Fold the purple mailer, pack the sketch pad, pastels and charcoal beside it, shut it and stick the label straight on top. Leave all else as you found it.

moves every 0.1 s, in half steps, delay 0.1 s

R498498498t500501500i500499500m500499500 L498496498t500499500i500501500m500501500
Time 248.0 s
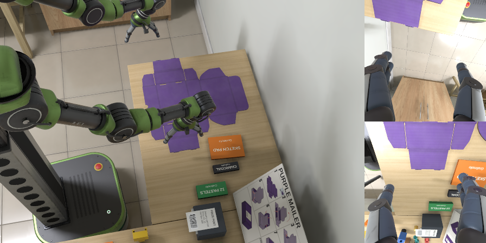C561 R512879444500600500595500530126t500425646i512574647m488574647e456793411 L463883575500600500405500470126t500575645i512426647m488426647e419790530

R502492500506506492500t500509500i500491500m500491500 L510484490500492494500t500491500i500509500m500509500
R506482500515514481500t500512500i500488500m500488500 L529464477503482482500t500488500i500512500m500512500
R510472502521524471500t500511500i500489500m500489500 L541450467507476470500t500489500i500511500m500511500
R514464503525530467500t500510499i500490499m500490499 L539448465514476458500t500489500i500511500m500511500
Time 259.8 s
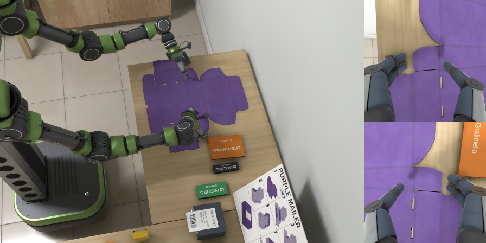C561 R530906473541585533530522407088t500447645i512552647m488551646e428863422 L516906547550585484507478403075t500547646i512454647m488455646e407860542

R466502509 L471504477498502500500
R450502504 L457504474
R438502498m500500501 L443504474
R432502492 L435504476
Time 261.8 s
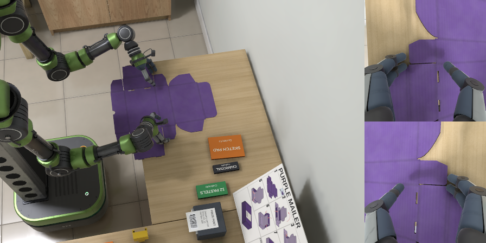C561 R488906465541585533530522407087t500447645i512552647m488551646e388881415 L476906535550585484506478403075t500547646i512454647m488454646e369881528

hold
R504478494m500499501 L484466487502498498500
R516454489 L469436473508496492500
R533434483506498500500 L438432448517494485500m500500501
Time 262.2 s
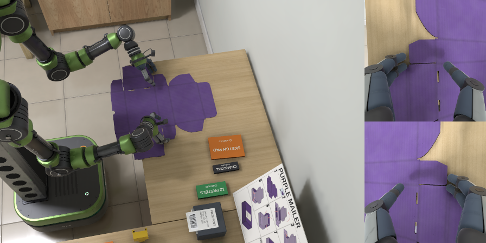C561 R488906465540585533529522407087t500447645i512552647m488551647e388881415 L475906535550585484506478403075t500547646i512454647m488455647e369881528

R545432484510498500500m500501500 L407456427525490477500m500498500
R558446488516496501500m500502499 L383484412531488473500
R570462493520496501500 L371496407533488471500
R578474497522494499500 L369502407533488471500
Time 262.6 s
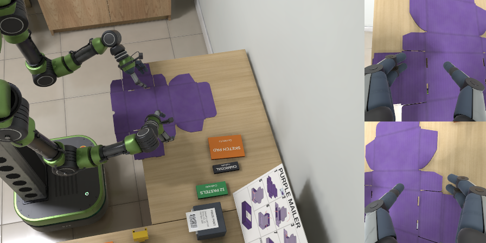C561 R495896463540584537530526408087t500447645i512552647m488551647e396879415 L464898525559581496509489401075t500547646i512454647m488455647e351883520

R584480499524494499500 L373506409533488471500
R586482501524494499500 L389518420529490475500
R584482501526494499500 L410530435523494479500
R584484501526494499500 L440548452
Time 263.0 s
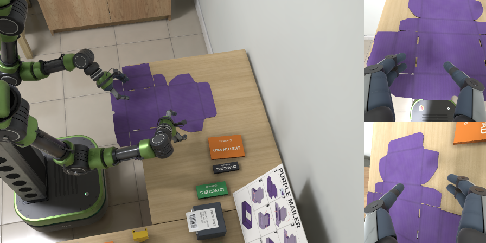C561 R508892463538578549533538414088t500447645i512552647m488552646e409875414 L444899511570570515515506401076t500547646i512454647m488454647e318877520

R584484501526494499500 L465562465506498492500
R586484501526494499500 L483558479
R584484501524494499500 L492546490
R580486507522496501500 L496534496
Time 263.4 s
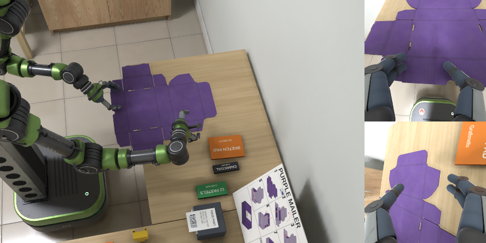C561 R522889463536570561537550421088t500447645i512552647m488552646e422868413 L436907504573565520518511402076t500547646i512454647m488454647e308873530

R570490515520496501500 L498528498
R555496528516498501500 L498528498t500501500
R541502540510498498500 L498526500
R526508547
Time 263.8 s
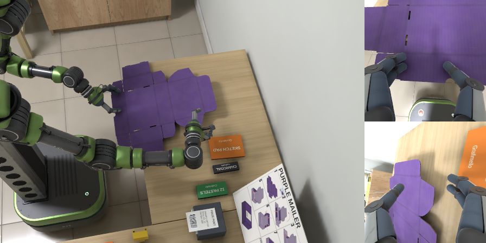C561 R534888466534563570538559429088t500447645i512552647m488552646e436858412 L436912504573565520518511402075t500546646i512454647m488454647e308872530

R516510551502500498500
R510512554
R508510552 L498502500
R505508538
